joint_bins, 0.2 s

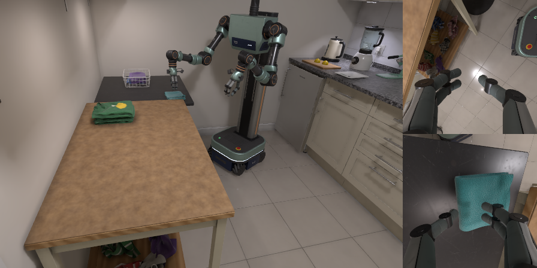R joints 31 7 75 16 -101 -66, 591 -250 27, 8 17 -98, 39 90 19, 42, tips 0 -30 146, 12 29 147, -12 29 147. L joints 17 12 112 22 -111 8, 519 255 117, 27 -14 -95, -96 0 -27, 31, tips 0 24 145, 12 -24 146, -12 -23 146. Torso joints 691. Base. Camera 1629 1168 632, -60 -62 -50, -74 67 5

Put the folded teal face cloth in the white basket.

127 128 126 128 131 127 85 128 128 128 128 128 128 128 128 128 128 128 128 128 128 128 61 128 128 128 128 128 128 128 128 128 128 128 128 128
